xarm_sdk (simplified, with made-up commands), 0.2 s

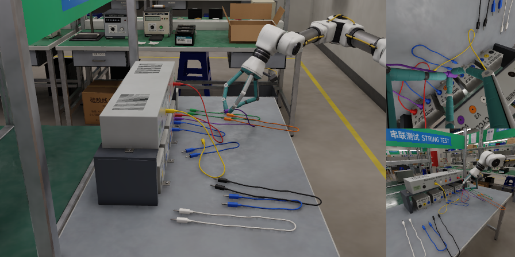R 669 -233 932, 49 31 -82, 70 43 58, 12, tips 0 -16 168, 10 2 196, -10 3 197. Base. Camera 736 1152 1460, 4 -92 -40, -100 -4 0
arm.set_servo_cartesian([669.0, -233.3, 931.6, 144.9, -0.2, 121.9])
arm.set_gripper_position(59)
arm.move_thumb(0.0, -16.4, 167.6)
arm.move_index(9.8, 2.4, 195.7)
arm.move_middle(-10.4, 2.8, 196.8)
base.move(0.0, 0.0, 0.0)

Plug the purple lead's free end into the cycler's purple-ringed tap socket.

arm.set_servo_cartesian([686.5, -260.0, 972.5, 145.0, 0.2, 108.9])
arm.set_gripper_position(0)
arm.move_thumb(0.0, -16.2, 167.8)
arm.move_index(-0.2, 1.4, 192.6)
arm.move_middle(0.6, -0.1, 192.9)
